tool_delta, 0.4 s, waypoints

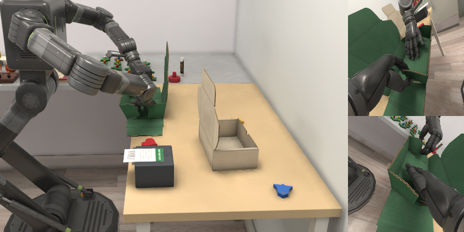R -133 669 1470, -10 99 6, 2 -6 100, 29, tips 56 104 75, 27 142 99, 3 154 101, -19 145 98, -40 123 85. L -142 613 1668, 11 97 -22, -55 24 80, 15, tips 16 -35 120, 23 -65 123, 6 -66 122, -10 -40 63, -21 -39 57. Base. Camera 1455, 0 40 92, 100 -1 0

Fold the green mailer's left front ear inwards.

R501499503502501500497t500501500i500502497m501494506r502499501l500499501 L522479505499513518485t501489498i500509499m499509499r500500495l500499497 B500500500
